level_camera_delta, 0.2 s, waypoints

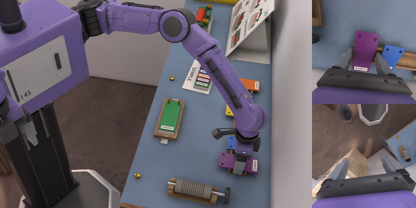R -305 626 473, 0 100 0, 67 0 74, 94. L 271 990 715, 0 100 0, 22 0 97, 68. Base. Camera 1018, 0 71 70, 100 0 0

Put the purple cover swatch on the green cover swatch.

L500500500500500500479 B500500500
